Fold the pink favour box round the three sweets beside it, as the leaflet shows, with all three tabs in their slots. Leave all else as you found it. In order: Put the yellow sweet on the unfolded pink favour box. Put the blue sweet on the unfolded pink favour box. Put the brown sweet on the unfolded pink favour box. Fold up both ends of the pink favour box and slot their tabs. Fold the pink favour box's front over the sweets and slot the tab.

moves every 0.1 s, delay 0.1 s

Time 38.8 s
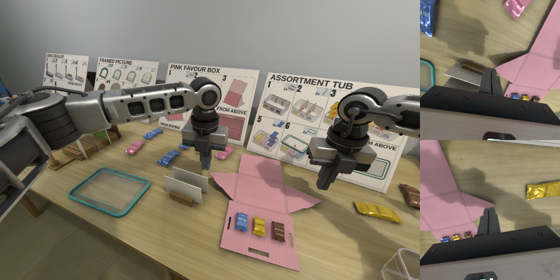C533 R572586325500600500597500477016e612527266 L498586344500600500597500477015e432533314

R492520503501500505520 L509520498499500496520
R499519500 L501518500500500498500
R501511499 L498511500
hold
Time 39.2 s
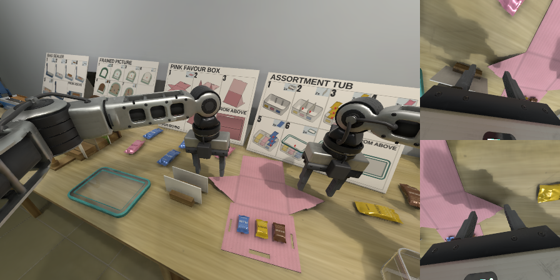C533 R569592326494600501597506477061e612530266 L501592343506600499597494477060e431537314

R500500500
hold
R501500499 L501501500
R505501495500502500500 L507501499500502500500
R509503492500504500500 L512503498500504500500
R506508494 L510508498
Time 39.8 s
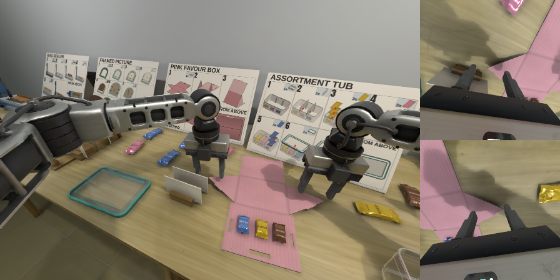C533 R570593325494600501597506476061e614531265 L502593343506600498597494476060e432538314

R500513498 L505513499
R497515500e498502503 L503515500
R496513501 L504513499
R495507502 L505508498
